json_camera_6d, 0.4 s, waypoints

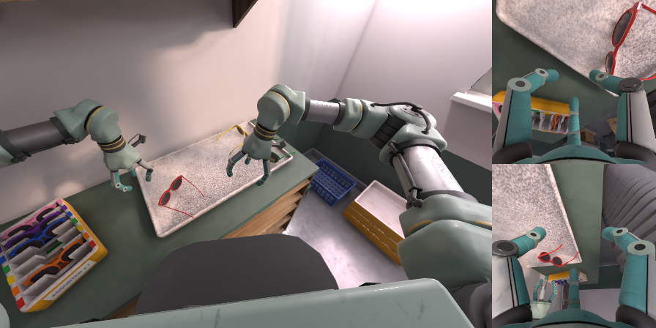R 0 26 549, -32 71 62, -10 63 -77, 96, tips 0 -56 147, 48 28 147, -48 28 147. L -385 54 577, -5 70 71, 98 -11 18, 55, tips 0 35 147, 31 -18 146, -31 -18 146. Base. Camera 599, 0 -65 -76
{"right": {"position": [0.000, 0.026, 0.549], "rotation": [0.943, 0.307, 0.127, -0.101, 0.629, -0.771], "gripper": 0.096, "thumb": [0.000, -0.056, 0.147], "index": [0.048, 0.028, 0.147], "middle": [-0.048, 0.028, 0.147]}, "left": {"position": [-0.385, 0.054, 0.577], "rotation": [-0.206, -0.705, 0.678, 0.977, -0.110, 0.182], "gripper": 0.055, "thumb": [0.000, 0.035, 0.147], "index": [0.031, -0.018, 0.146], "middle": [-0.031, -0.018, 0.146]}, "base": [0.000, 0.000, 0.000]}

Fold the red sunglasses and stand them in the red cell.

{"right": {"position": [0.001, 0.026, 0.549], "rotation": [0.943, 0.307, 0.128, -0.101, 0.629, -0.771], "gripper": 0.096, "thumb": [0.000, -0.056, 0.147], "index": [0.048, 0.028, 0.147], "middle": [-0.048, 0.028, 0.147]}, "left": {"position": [-0.294, 0.018, 0.609], "rotation": [0.416, -0.688, 0.594, 0.909, 0.316, -0.272], "gripper": 0.055, "thumb": [0.000, 0.035, 0.147], "index": [0.031, -0.018, 0.146], "middle": [-0.031, -0.018, 0.146]}, "base": [0.000, 0.000, -0.001]}
